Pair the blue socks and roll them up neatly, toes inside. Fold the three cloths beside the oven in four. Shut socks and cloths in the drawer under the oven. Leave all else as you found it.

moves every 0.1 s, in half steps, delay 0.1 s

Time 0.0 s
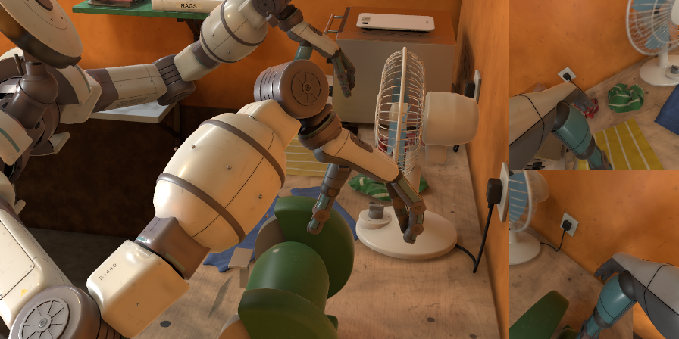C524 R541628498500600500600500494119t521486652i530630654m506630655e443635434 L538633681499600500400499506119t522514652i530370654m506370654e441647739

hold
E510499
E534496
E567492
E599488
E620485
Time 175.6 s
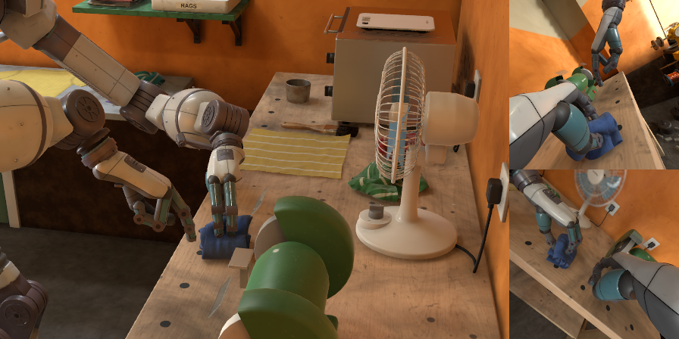C524 R452657539499600491599500490000t545596617i540636649m507550580e355575459 L484671574504592462490538592028t521466653i530418655m506418655e430656715

L499500506524500504500t500504500i500496500m500496500
L501498506522500504500t500501500i500499500m500499500e535466487
L500500504524500502500t501504500i500496500m500496500
L499500506524502502500t501501500i500499500m500498500
L499500506524502502500t500504500i500496500m500495500
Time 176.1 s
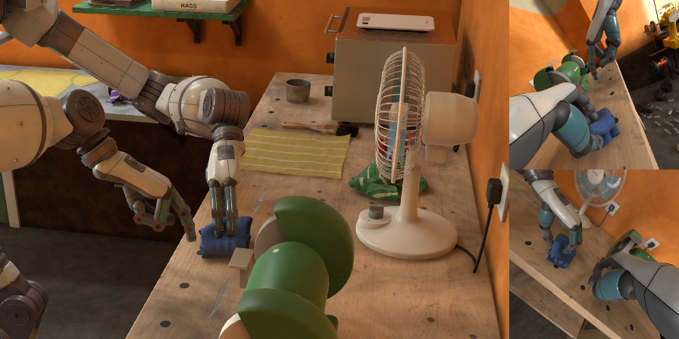C524 R452657539499600491599500490000t545596617i540636649m507550580e355574459 L484671577502599484489516598037t521470653i530413655m506413655e439648711

L500496504522500502500t500502500i500499500m500498500
L500488502514500503500t500505500i500496500m500495500
L500478500508500501500t500502500i500499500m500498500
L500472500506500501500t500504500i500496500m500495500
L498470500t500506500i500494500m500495500
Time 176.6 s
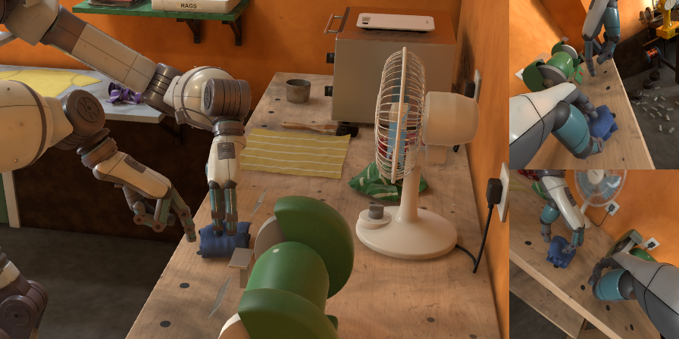C524 R452657539499600491599500490000t545596617i540636649m507550580e355574459 L484668578500600498490502599046t521474653i530409655m506408655e444643707

L498466504504500500500i500495500m500496500
L499458510m500499500
L499456512502500502500
L499458514502500502500
L501456514
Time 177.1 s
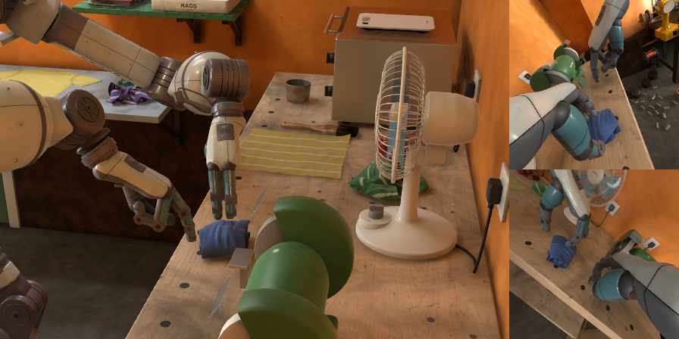C524 R452657539499600491599500490000t545596617i540636649m507550580e355574459 L483657581500600501489499599056t521480653i530404655m506404655e448638707

L499460512502500500500
L499474506
hold
hold
hold
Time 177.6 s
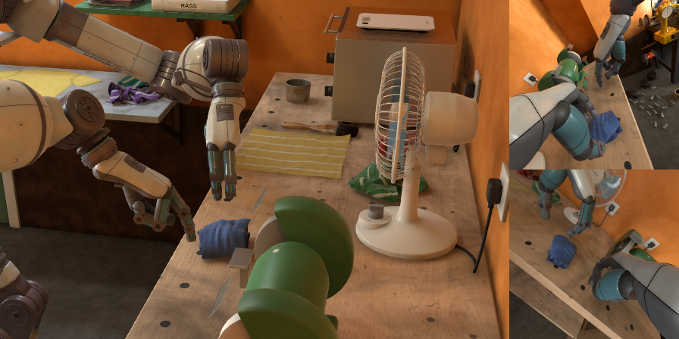C524 R452657539499600491599500490000t545596617i540636649m507550580e355574459 L483650583500600502489498599056t521480653i530404655m506404655e449635707

hold
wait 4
B501504500
B501509500
B500514500
B500519500
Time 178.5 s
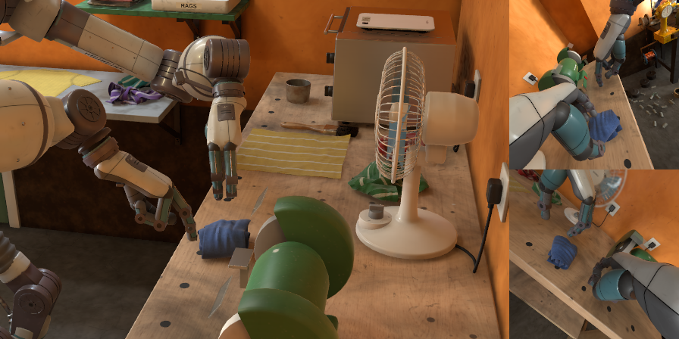C524 R452658542499600491599500490000t545596617i540636649m507550580e355574462 L484651585500600502489498599056t521480653i530404655m506404655e450635711

B501524500
B501527501
B501530501
B501532500
L500500502 B501534500
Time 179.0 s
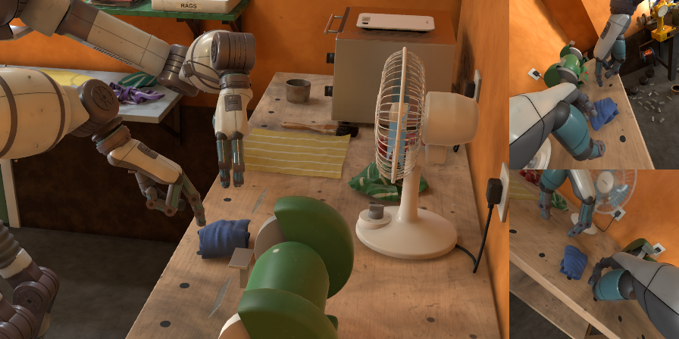C524 R456657557499600491599500490000t545596617i540636649m507550580e359574477 L488651601500600502489498599056t521480653i530404655m506404655e453635726

B501536501
B501537501
B501537500
B501537500
B502536500
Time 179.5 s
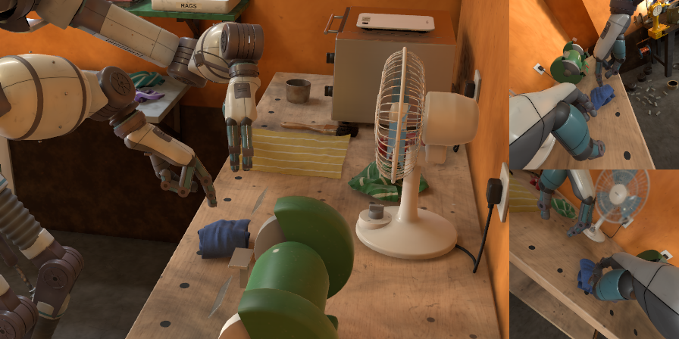C524 R460657577499600491599500490000t545596617i540636649m507550580e364574496 L492651621500600502489498599056t521480653i530404655m506404655e457635746

B502534500
B501531501
B500528501
B501525500
B501521500
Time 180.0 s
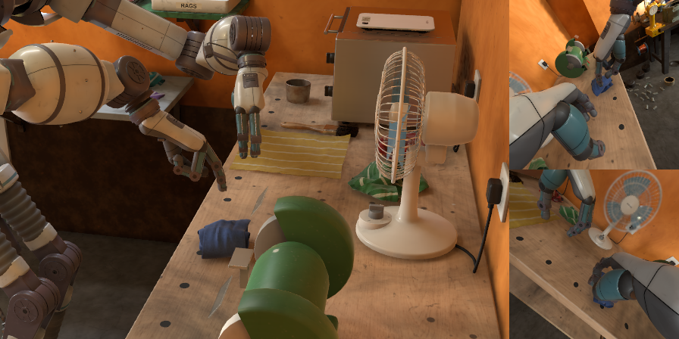C524 R464657595499600491600500490000t545596617i540636649m507550580e368574513 L496650639500600502489498599056t521480653i530404655m506404655e461635762

B500517500
B500513500
B500508500
hold
hold
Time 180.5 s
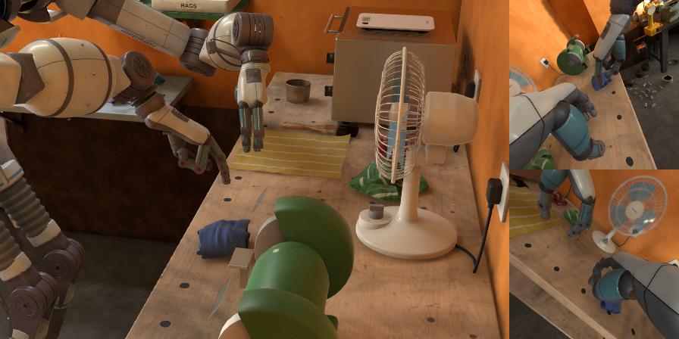C524 R465657600499600491600500490000t545596617i540636649m507550580e369574518 L497651644500600502489498599056t521480653i530404655m506404655e462635768

hold
Rt500498503i500500501m500500501
Rt498481520i497498502m500498514
Rt492449535i493496503m500513549
Rt486419532i491494503m499553567
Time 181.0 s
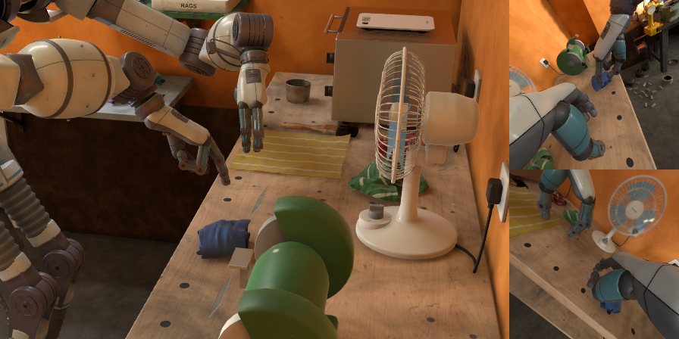C524 R465657599499600491600500490000t542575639i536635651m507548602e369574518 L497651643500600502489498599056t521480653i530404655m506404655e462635768

Rt483424516m499578552
Rt485443500i497497501m498563522
Rt490470496m499531503
Rt495484496m500511499
hold
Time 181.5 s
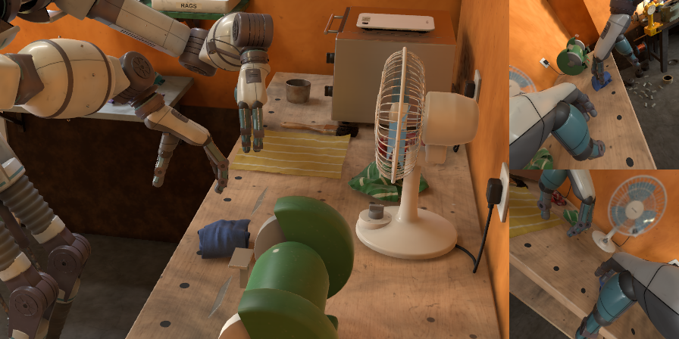C524 R465657599499600491600500490119t522489653i530630653m506628655e369574518 L497651643500600502489498599056t521480653i530404655m506404655e462635768

Rm500502500
hold
hold
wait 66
L501500512500494500500t500496500i500504500m500504500
L502498526500490500500t500493500i500507500m500507500
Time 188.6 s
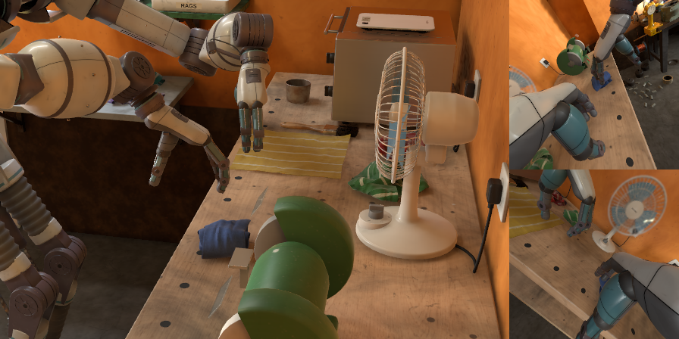C524 R465657599499600491600500490119t521486652i530630653m506630655e369574518 L497651644500600502487498599054t521479653i530405655m506405655e462635769

L501498536500486500500t500495500i500505500m500505500
L501498540498484500500t500496500i500506500m500505500
L504500546498482500500t500497500i500505500m500505500
L502500550500480500500t500496500m500505500
L503500556500476498500t500496500
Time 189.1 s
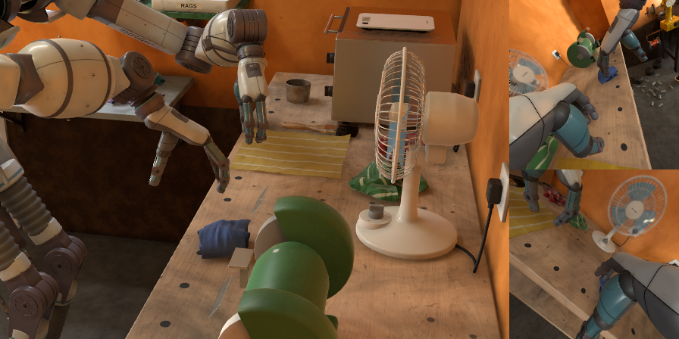C524 R465657599499600491600500490119t521486652i530630653m506630655e369574518 L498650657500600501469499595036t521471653i530415655m506415655e457636780

L505500560500474498500i500503499
L505502564500474500500t500499500i500501500
L506502568500474500500
L506502570498472500500i500499500
L506504572500470500500
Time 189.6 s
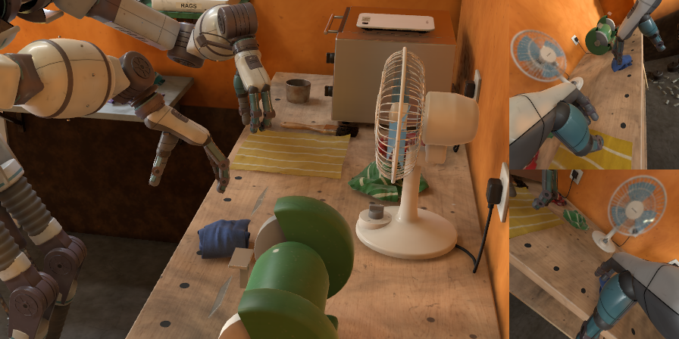C524 R465657599499600491600500490119t521486652i530630653m506630655e369574518 L499651673501600500448500586034t521469653i530416655m506415655e448637796

L506506576500468500500
L506506576500468498500
L506508576500470498500e459486562
L506510576500470500500
L508508576500468500500
